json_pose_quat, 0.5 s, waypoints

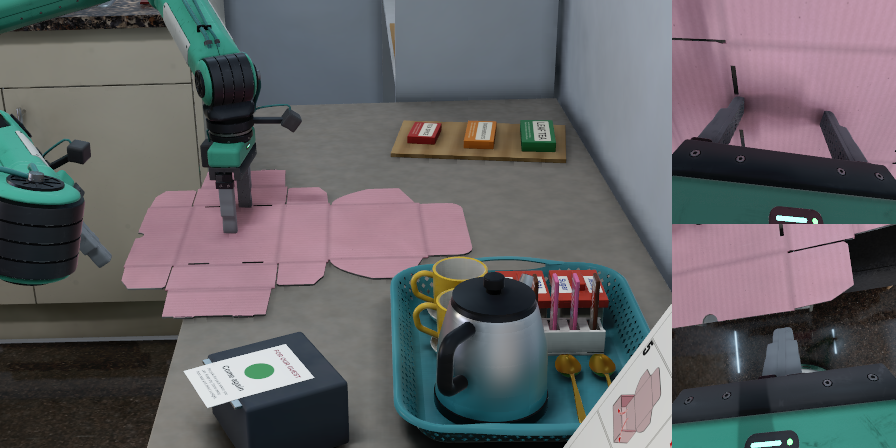R 412 -43 814, 54 7 -84, 4 -100 -6, 0. L 592 99 815, 1 0 -100, -14 -99 0, 88. Base. Camera 773 -1410 1460, -2 91 -41, 100 1 -3
{"right": {"position": [0.412, -0.043, 0.814], "rotation": [0.036, -0.958, -0.010, -0.285], "gripper": 0.000}, "left": {"position": [0.592, 0.099, 0.815], "rotation": [0.001, -0.998, 0.070, -0.005], "gripper": 0.088}, "base": [0.000, 0.000, 0.000]}

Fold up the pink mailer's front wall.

{"right": {"position": [0.449, -0.044, 0.813], "rotation": [0.037, -0.957, -0.010, -0.289]}, "left": {"position": [0.592, 0.101, 0.797], "rotation": [0.003, -0.997, 0.073, -0.003]}, "base": [-0.001, 0.001, 0.000]}
